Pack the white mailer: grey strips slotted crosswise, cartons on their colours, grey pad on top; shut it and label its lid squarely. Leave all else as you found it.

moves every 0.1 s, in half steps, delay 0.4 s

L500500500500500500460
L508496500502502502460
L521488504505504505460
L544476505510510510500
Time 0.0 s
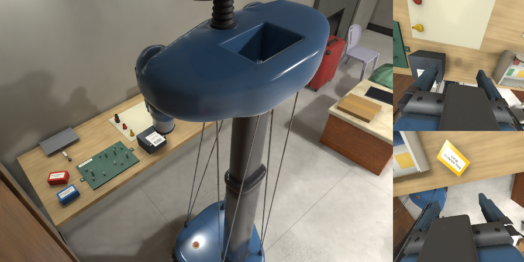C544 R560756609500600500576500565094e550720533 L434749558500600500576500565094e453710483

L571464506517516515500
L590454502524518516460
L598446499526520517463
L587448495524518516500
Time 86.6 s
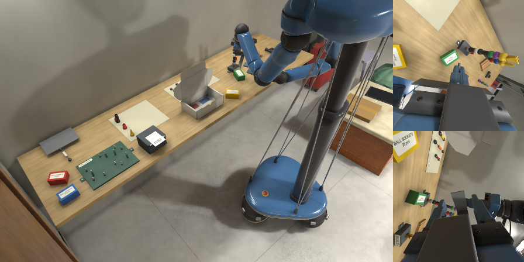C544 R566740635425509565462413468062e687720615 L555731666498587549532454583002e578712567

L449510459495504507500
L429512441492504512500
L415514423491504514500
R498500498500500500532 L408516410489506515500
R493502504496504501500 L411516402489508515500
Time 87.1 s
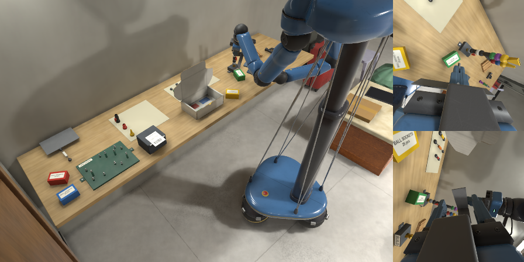C544 R566740635425509565462413468062e687720615 L551732663496588548534456583002e577713565

R484506511488510500500 L416514399487508515500
R469512520477520498500 L423514393486506513500
R457518527468528494500 L428514388484506511500
R442522526460530492500 L436514384484508509500
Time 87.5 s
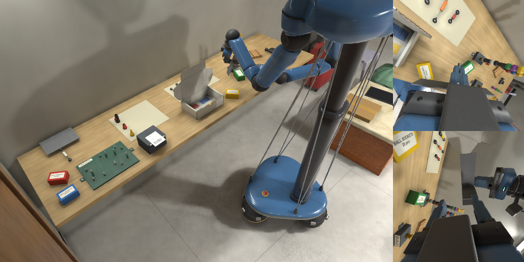C544 R566740635425509566462413468062e686721614 L532735645489590542542466584002e573716556

R430524518451530491500 L443512381484508509500
R426518507447528488500 L453512377484508509500
R424510499444522487500 L462510373483508507500
R435508501446516484500 L471508375483508506500
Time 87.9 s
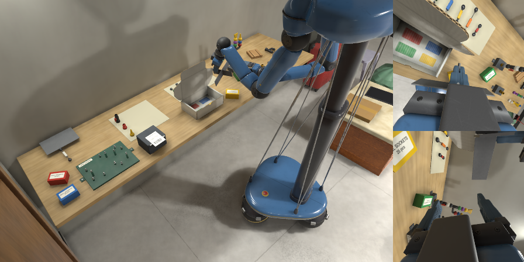C544 R558743640437524574457410493094e671724610 L515738621483593533550479584002e572720546

R456512513448516484500 L480508380484508503500
R490524541452518483500 L490506400486508503500
R524536567453520481500 L495504425488506502500
R550544586456524482500 L498502458492504500500
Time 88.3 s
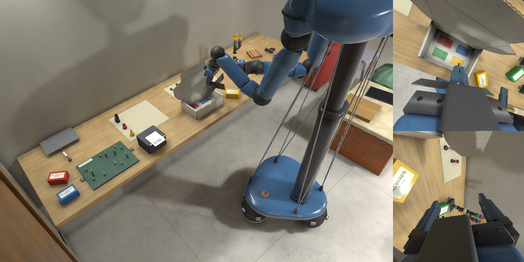C544 R541747642455558568452420536094e644724607 L505740594479595524556492583002e574722536

R568544592456526484500 L501500484
R577540590453526487500 L501498496
R582532583451526490500
R580522574454524495500 L500500500
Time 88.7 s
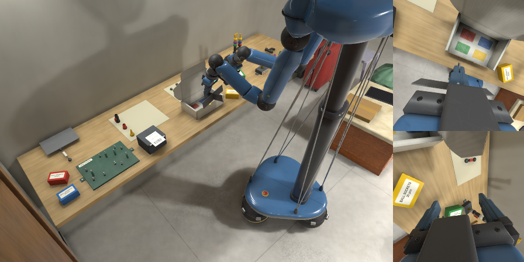C544 R541753653473584546451447569094e634722613 L503742574479596516560500580002e577723531

R571512559459520498500
R553506540469514500500
R534502526482508502500
R516500511492504500500
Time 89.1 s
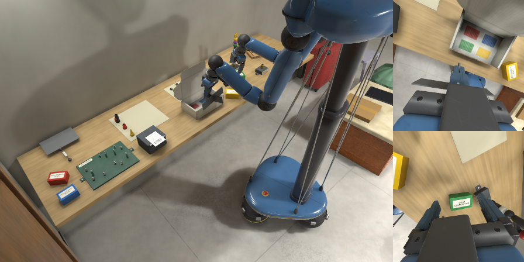C544 R558761672488598516463480591094e633720624 L503742573479597516561500580002e577723531

hold
hold
hold
hold
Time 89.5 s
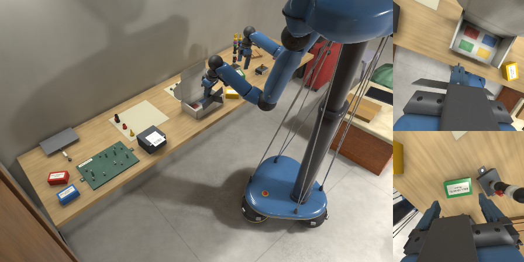C544 R569762680487599497472499596094e634719630 L503742573479597516561500580002e577723531

hold
R498508500
R496518499
R491528498
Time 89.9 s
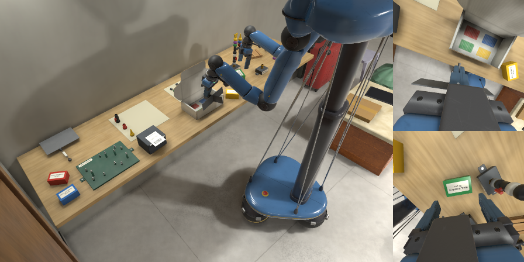C544 R569762680488599497472500596094e634719630 L503742572479597516561500580002e577723531

R489538496
R489544496
R491544496
R493536497
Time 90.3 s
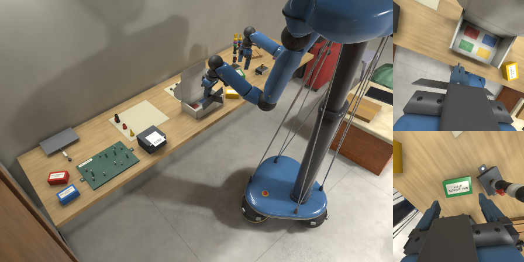C544 R568765680488599497472500596094e634719629 L503742573479597516561500580002e577723531

R494526499
R496518499
R498512498
R500506500
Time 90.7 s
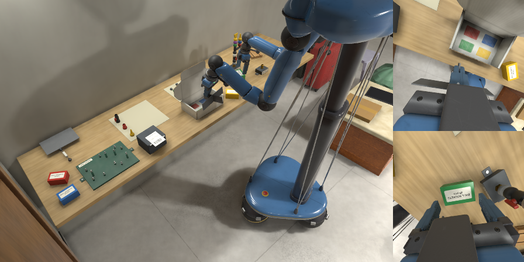C544 R566775679488599497472500596094e633719629 L503742573479597516561500580002e577723531

hold
hold
R500500500500500500497
hold
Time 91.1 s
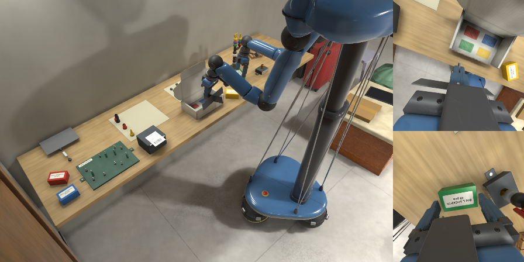C544 R565779679488599497472500596094e633719629 L503742573479597516561500580002e577723531

hold
R500498500500500500497
hold
R502500500500500500497
R502500500
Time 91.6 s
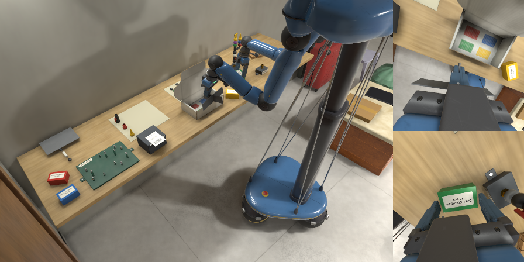C544 R565779679488599497472500596091e633719629 L503742573479597516561500580002e577723531

R500500500500500500497
hold
hold
hold
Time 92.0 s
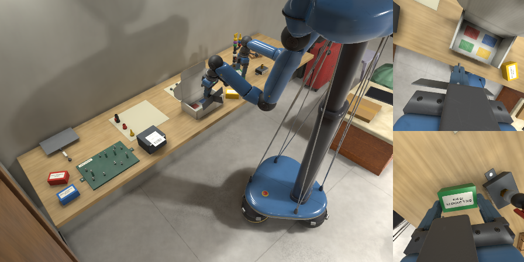C544 R565779679488599497472500596086e633719629 L503742573479597516561500580002e577723531

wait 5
R502490500 L495504513500502502500
R502476500 L486510529503506504500
R500458500 L475518556505510505500
R500442500 L467526580508512509500
R502434500500506500500 L465532601510516510500
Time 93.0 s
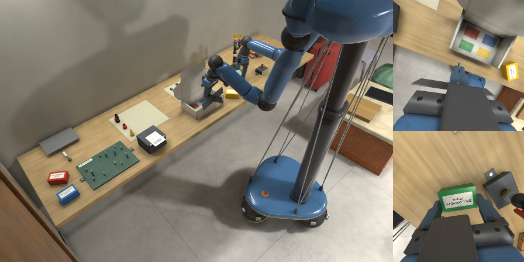C544 R565779679488599497472500596085e633719629 L503742573479597516561500579002e577723531

R508432500500514502500 L467534611511518512500
R519438502501526504500 L476530603510516510500
R527448505501538504500 L485524585510512508500
R536454505503550505500 L491516557507508507500
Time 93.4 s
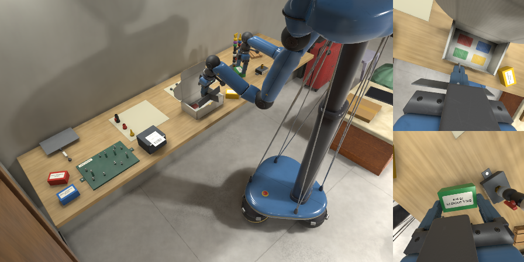C544 R565768679488599497473499596085e633719629 L497747587476595521567500574002e572722536

R541458502504558507500 L496508531505506503500
R545458499502560510500 L500502512
R545458499500558510500
R542462498500554508500
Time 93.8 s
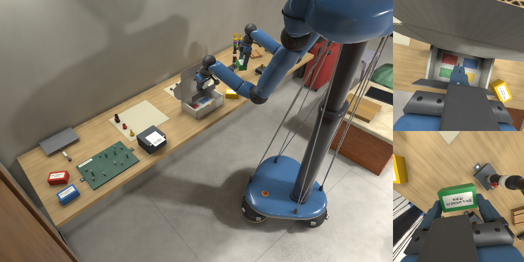C544 R570755680485599502496498600085e637721627 L492754608473592530575500567002e568720542

R536468497500548508500
R526476497501534506500
R516486499501520504500
R508492500500510502500
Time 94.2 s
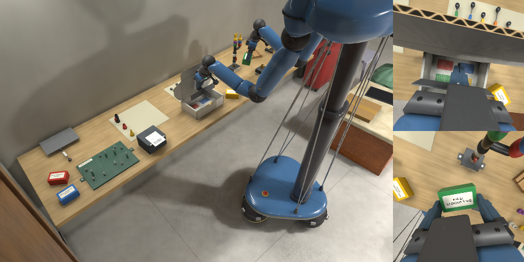C544 R580746680480597511540498592085e643723623 L492754610473591532576500565002e568719543

R502498500
hold
hold
hold
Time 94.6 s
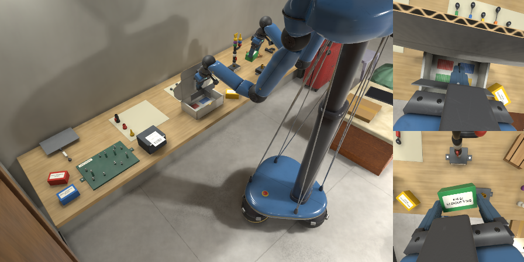C544 R585742680479597516560500580085e646724620 L492754610473591532576500565002e568719543

L498504502
L495510505
L493522507
L492534510500498502500
L494548509
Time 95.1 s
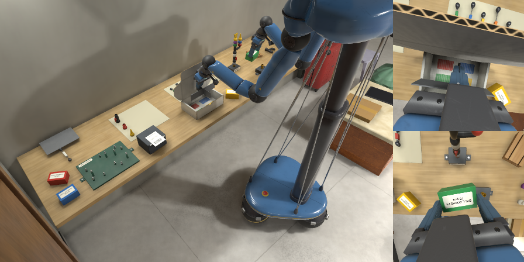C544 R585742680479597516561500580085e646724620 L491754610473591532576500565002e568719543

L495556507
L496558503
L500556500500500500500
L502552498
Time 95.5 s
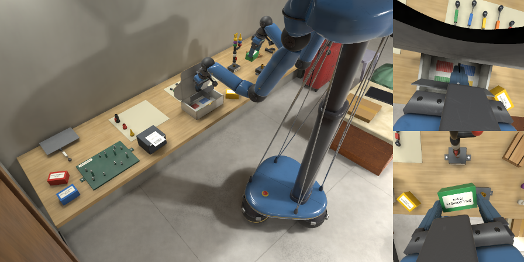C544 R585742680479597516561500580085e646724620 L490761612472591531575500566002e567719543

L502542498
L500526500
L500514500
L500506500
